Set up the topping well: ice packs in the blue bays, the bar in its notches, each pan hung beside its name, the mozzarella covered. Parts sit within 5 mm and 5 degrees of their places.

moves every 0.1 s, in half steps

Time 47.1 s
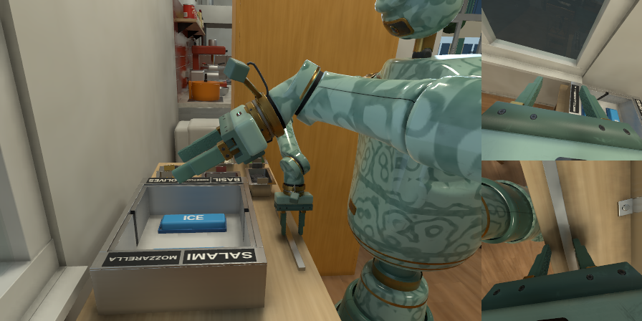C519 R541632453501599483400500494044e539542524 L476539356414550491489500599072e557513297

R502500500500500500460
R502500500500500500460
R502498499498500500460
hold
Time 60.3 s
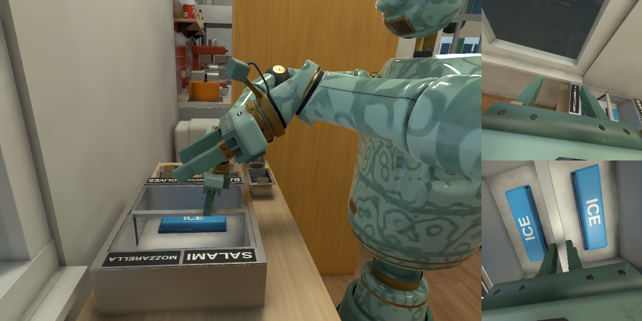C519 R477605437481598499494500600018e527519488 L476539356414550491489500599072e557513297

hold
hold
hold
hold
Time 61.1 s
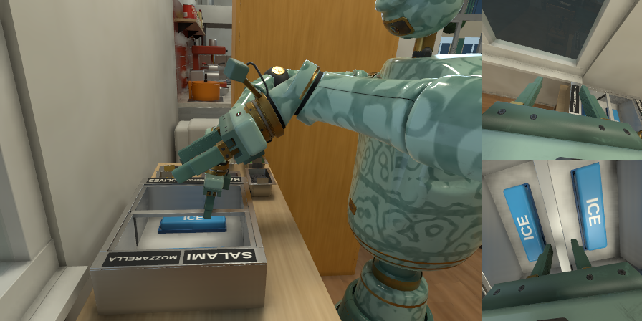C519 R477606438482598499493500600036e527518488 L476539356414550491489500599072e557513297

R514454544e508450543
R526472580500500500497e513456573
R532484600e519468591
R533490604e526482597
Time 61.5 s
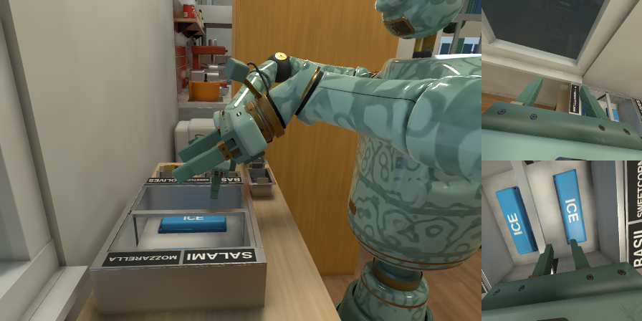C519 R481596453481598499493500600033e530509503 L476539356414550491489500599072e557513297

R533492602e533490596
R535492603e537498593
R537496605e545506595
R533498604500500498497e553522597
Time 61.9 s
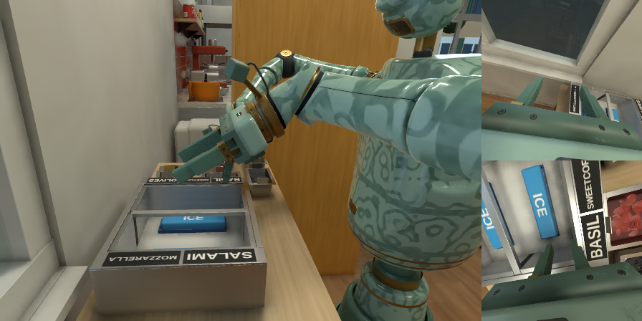C519 R489595475482598498493500600033e539508525 L476539356414550491489500599072e557513297

R533500604e559522590
R533500604e565512581
R535500603e570520576
R534502601502502499497e574528571
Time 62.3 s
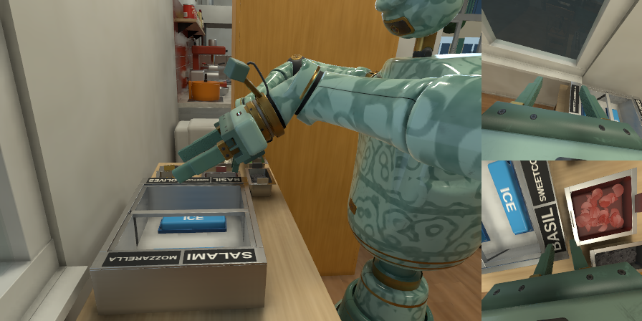C519 R496595497482598498493501600030e554512544 L476539356414550491489500599072e557513297

R533506602
R531508602500500498500
R533512602
R534514601
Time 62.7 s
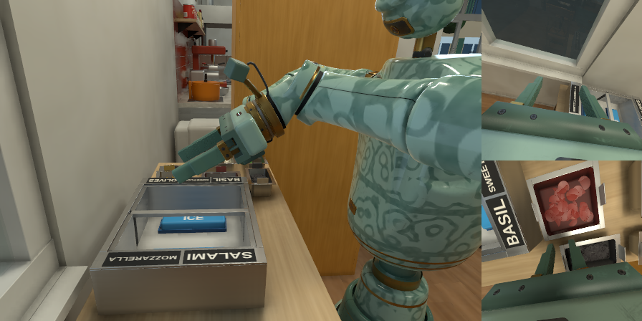C519 R503597520483598498493501600027e570517556 L476539356414550491489500599072e557513297

R534516601
R534516601502500499497
R534514601
R532514600
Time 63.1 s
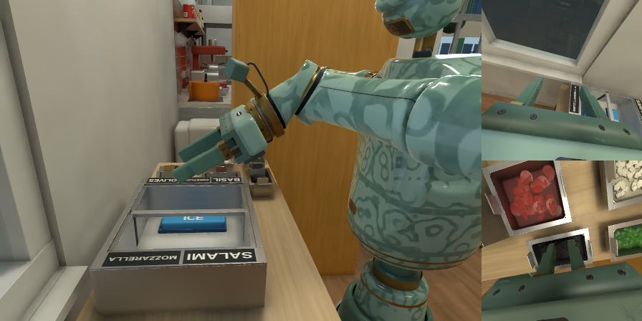C519 R510600539483599498493500600024e585522562 L476539356414550491489500599072e557513297

R531514596
R529512587
R525510576
R523508567500500500497
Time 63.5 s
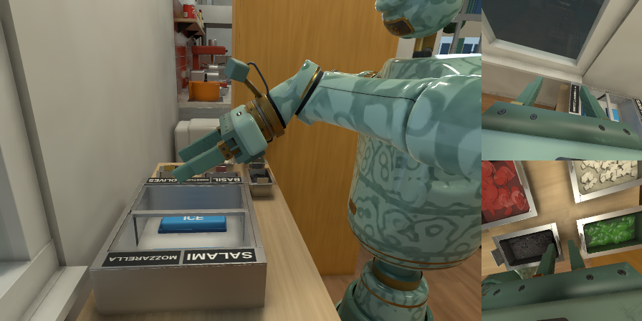C519 R517603560483599498493500600024e594524564 L476539356414550491489500599072e557513297

R518506554500500500497
R513506542
R510504529
R506502518
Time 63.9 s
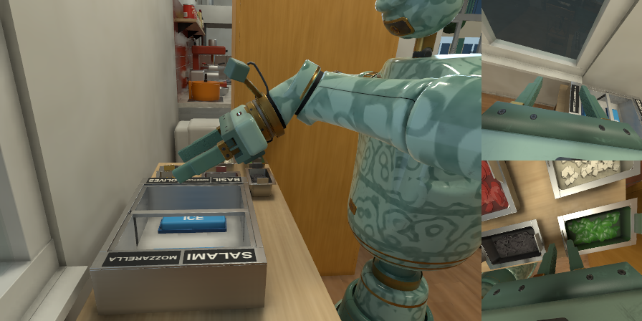C519 R520605571483598498493501600021e597525564 L476539356414550491489500599072e557513297

R504500509
hold
hold
hold
hold
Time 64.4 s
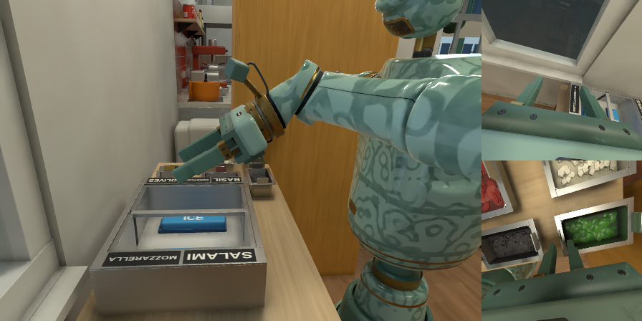C519 R521605573483598498493500600021e597525564 L476539356414550491489500599072e557513297

R497516497
R493534496
R493540496502502500500
R497536497
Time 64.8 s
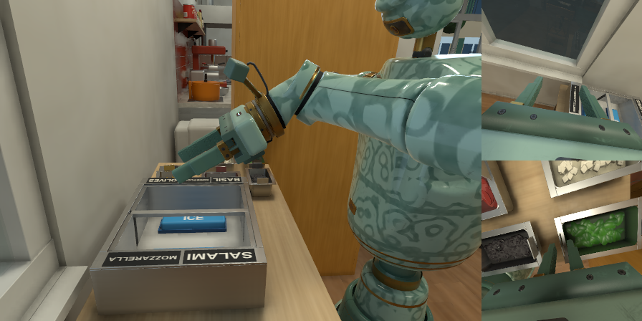C519 R519611572483599499493500600021e593526563 L476539356414550491489500599072e557513297

R500528500
R502520500
R500510498
hold
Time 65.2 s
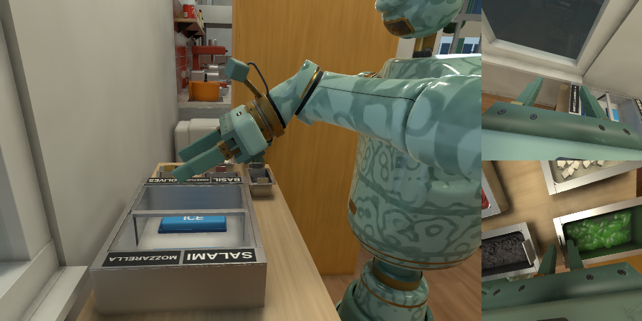C519 R519616572483599499494499600021e591527563 L476539356414550491489500599072e557513297

R500500500
R500500500500500500479
hold
hold
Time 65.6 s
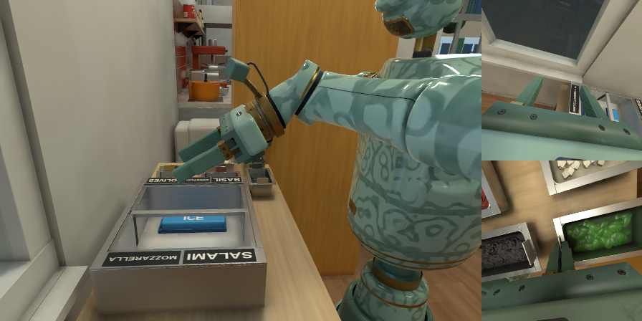C519 R519616572483599499494500600003e591527563 L476539356414550491489500599072e557513297

hold
hold
hold
R499470496
R495438488
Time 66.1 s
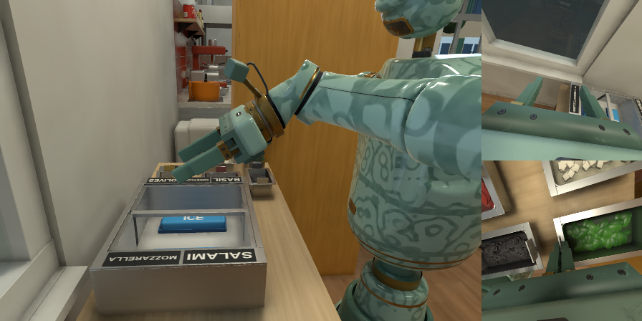C519 R519612571483599499494500600002e592527563 L476539356414550491489500599072e557513297

R488416472
R482406455
R475406443
R471416431
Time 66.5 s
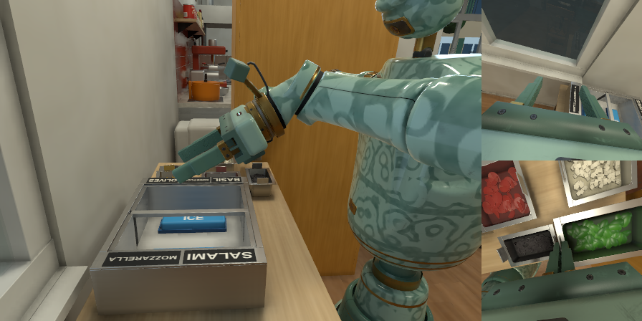C519 R516595563483599499494500600002e595524564 L476539356414550491489500599072e557513297

R468434416e470476497
R465452405e457474492
R464466399e447476488
R466478393e439480481
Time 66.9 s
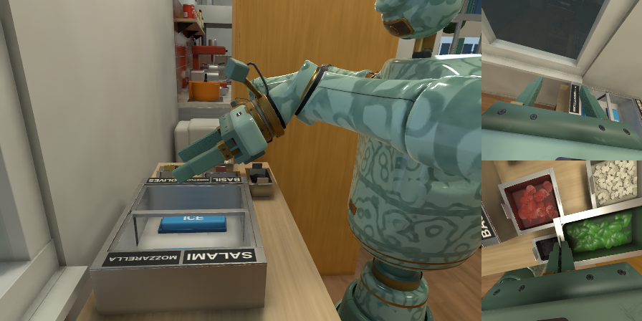C519 R507583540484599499494500600002e586519562 L476539356414550491489500599072e557513297

R468482394500500502500e437478479
R468484394e432474474
R470484394
R472482393
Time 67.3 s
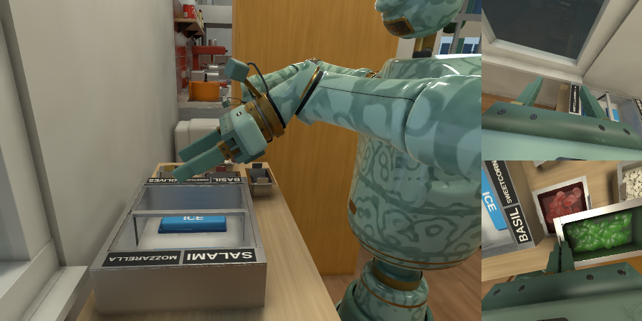C519 R500580516483599499494500600002e571513556 L476539356414550491489500599072e557513297

R476482394
R478484392
R481490391
R483496389
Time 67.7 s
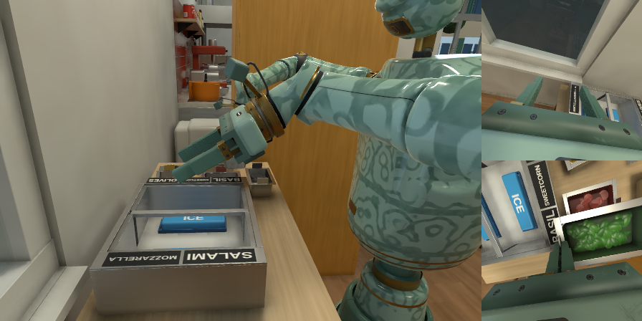C519 R496578495483599499494500600002e555509544 L476539356414550491489500599072e557513297

R485498390e435482429
R487498390e438480422
R491498391e445486421
R493498391e452488419
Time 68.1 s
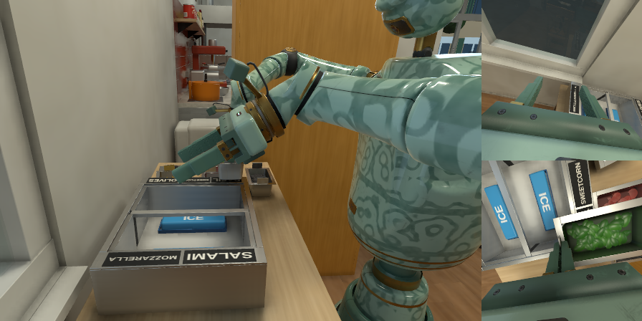C519 R492578468484599499494500600002e542505528 L476539356414550491489500599072e557513297

R494498396
R497498401
R498498413
R499498426
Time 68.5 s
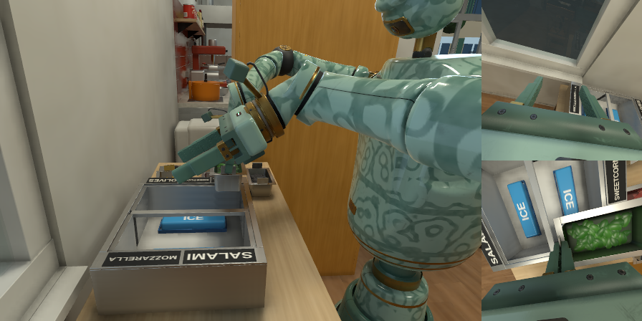C519 R491578447484599500494499600002e533504510 L476539356414550491489500599072e557513297

R501508445
R502518464
R502520482
R501516496500500500500
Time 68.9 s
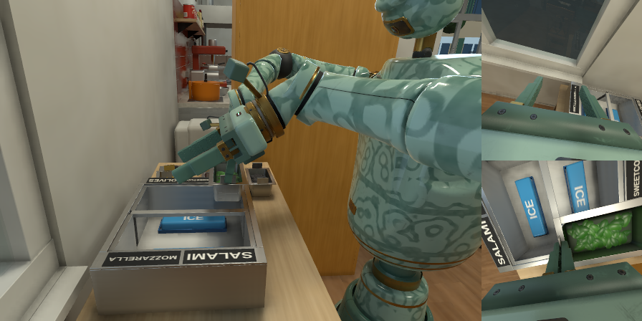C519 R491581440483599499494500600002e531506502 L476539356414550491489500599072e557513297

R500508500
hold
R502498500
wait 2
R503518503
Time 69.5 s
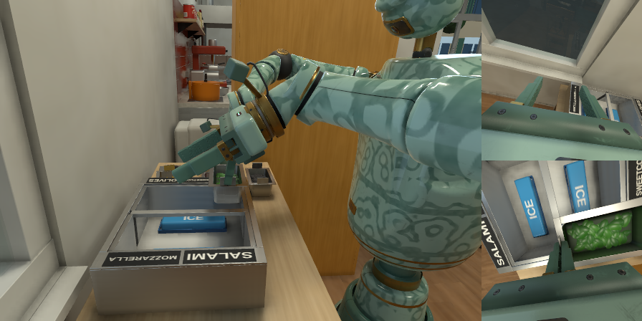C519 R491583440484599499494500600002e530507502 L476539356414550491489500599072e557513297

R503538503500498500500
R502546500
R502546500
R504546501
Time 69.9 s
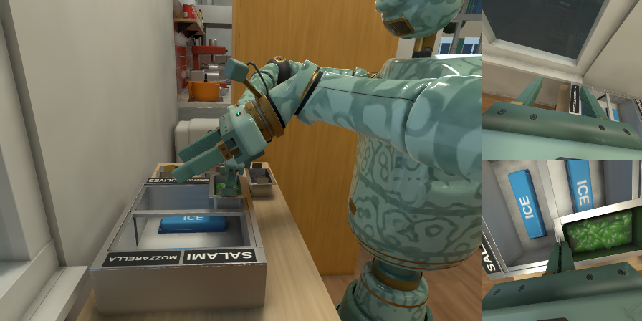C519 R491593440484599498493500600002e529513502 L476539356414550491489500599072e557513297

R502544500
R502534500
R502524500
R506512499
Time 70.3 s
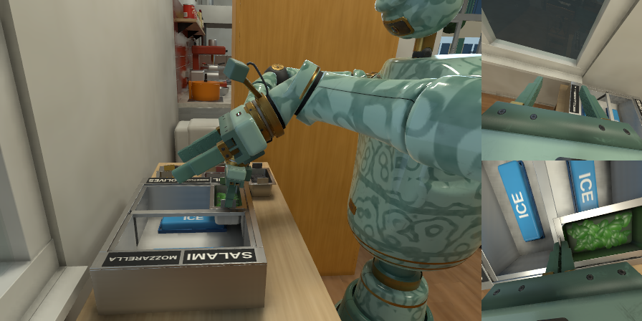C519 R492601440484599498493500600002e528519501 L476539356414550491489500599072e557513297

R508504502
R506502501
hold
hold
hold
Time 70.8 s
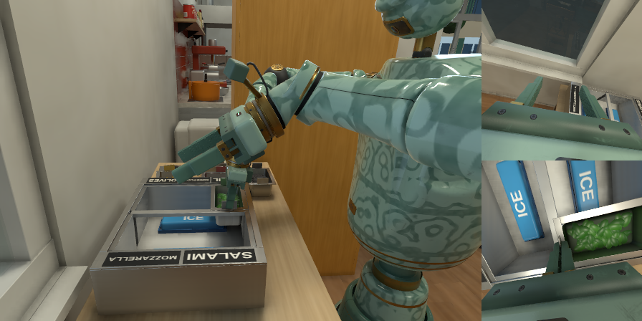C519 R492601440484599499493500600002e528519501 L476539356414550491489500599072e557513297

R504504501498500500512
hold
hold
hold
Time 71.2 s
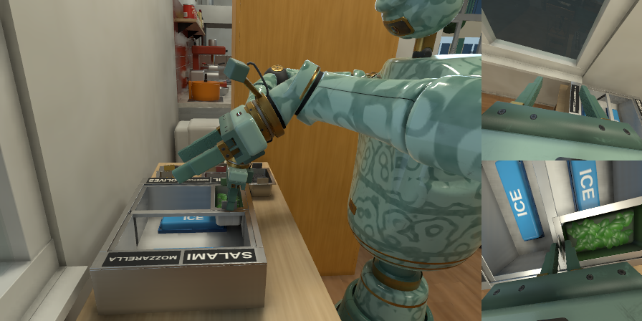C519 R493602440484599498493501600014e529519501 L476539356414550491489500599072e557513297

hold
hold
R501470502
R502444509
R512440536501500502500
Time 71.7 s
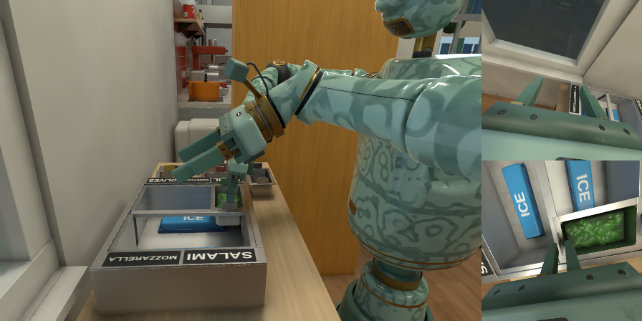C519 R493594442483599498493501600014e529515503 L476539356414550491489500599072e557513297

R525452568501500504503
R534476590501500506500
R536500599501500506500
R538512601501500506500
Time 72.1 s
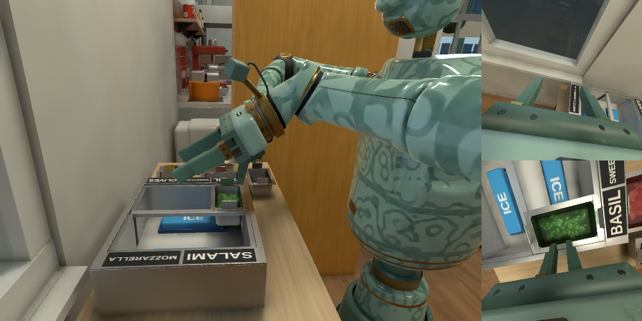C519 R500590461478598498493500600017e536510521 L476539356414550491489500599072e557513297

R538514599501500506500
R538516601501500506500e565508591
R540516602501500506503e572510585
R538518599501502506500e578520580
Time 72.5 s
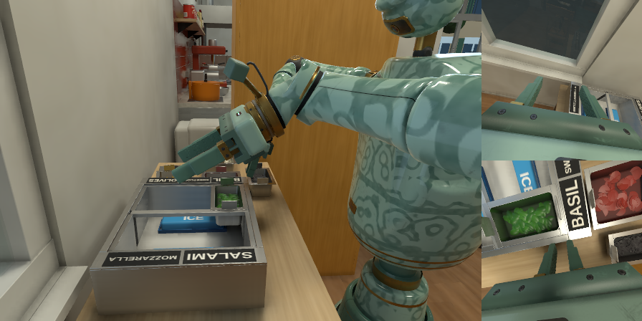C519 R508593481473596498493500600021e551512541 L476539356414550491489500599072e558513297

R536520599501502506500e585526574
R536524593501500504500e592542569
R533522586501500504500e593544557
R531526577501500504500
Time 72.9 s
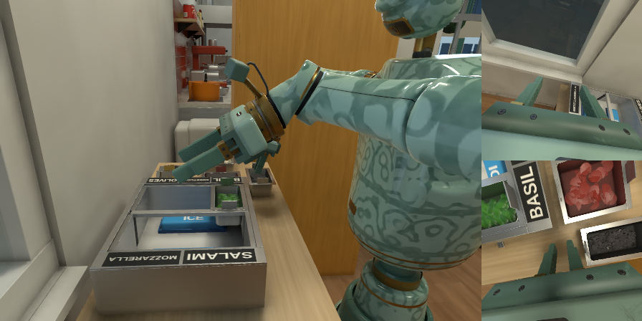C519 R516599503469595498493500600020e571520556 L476539356414550491489500599072e557513297

R524522565501500504500
R519518550
R515514539500502502500
R511510529500502502500
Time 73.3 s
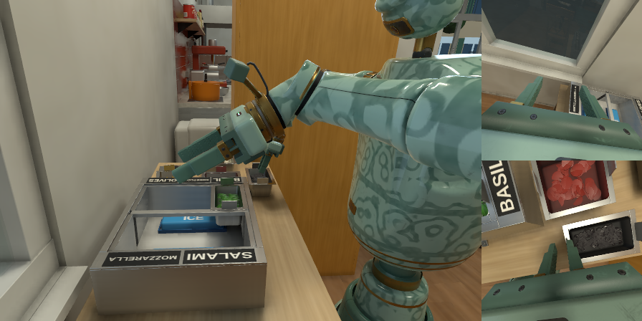C519 R520603513467594498494500600020e585524562 L476539356414550491489500599072e557513297

R508506520501500502500
hold
hold
hold
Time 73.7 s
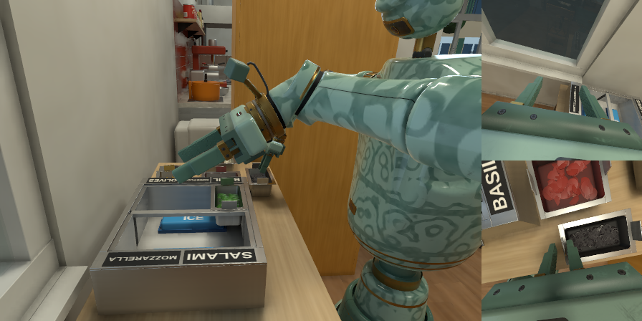C519 R521604515466594498494500600020e587525562 L476539356414550491489500599072e557513297

hold
hold
R504518501
R506536501
R506542501498500501500
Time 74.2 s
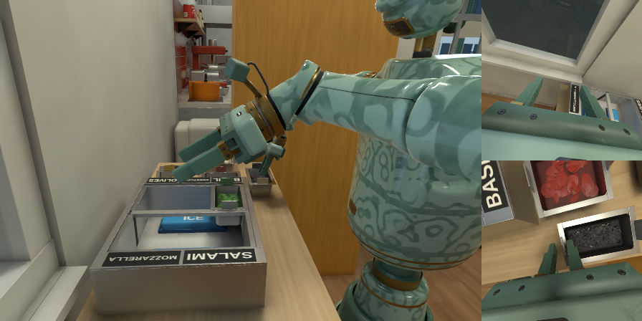C519 R521608516466594498494499600020e586526562 L476539356414550491489500599072e557513297

R504540501
R504532501e495518497
R502520499e500514500
R502510499e498506500
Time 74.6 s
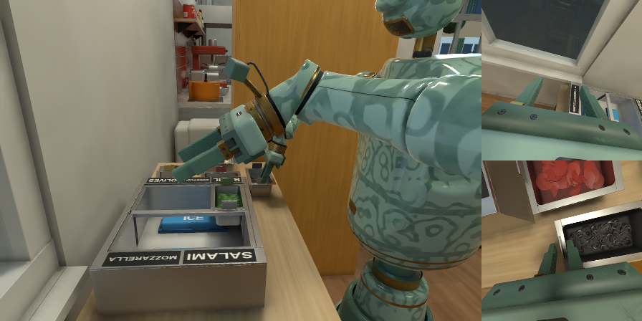C519 R522615516466594498494500600020e585529562 L476539356414550491489500599072e557513297

Re500502500
hold
R500500500500500500480
hold
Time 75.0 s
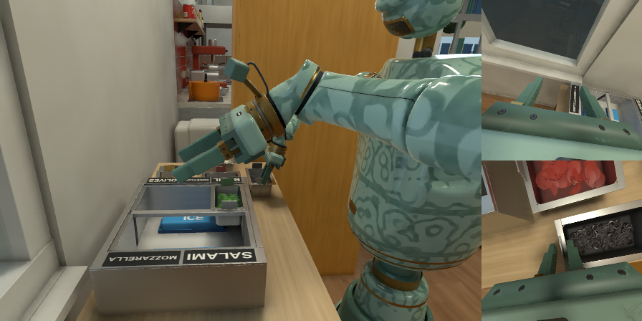C519 R522616516466594498494500600016e585529562 L476539356414550491489500599072e557513297

R500498500
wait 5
R500496500
hold
hold
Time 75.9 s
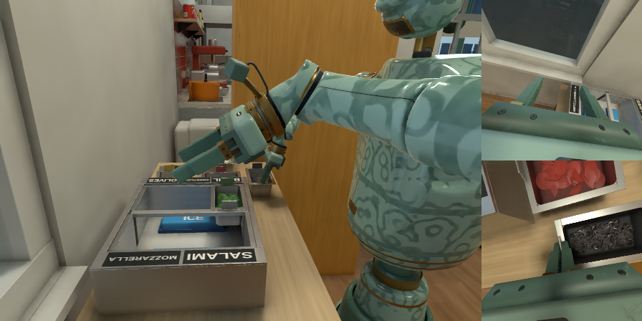C519 R522615516466594497494501600003e585529562 L476539356414550491489500599072e557513297

hold
R500472500
R500442500
R501418502502500500500
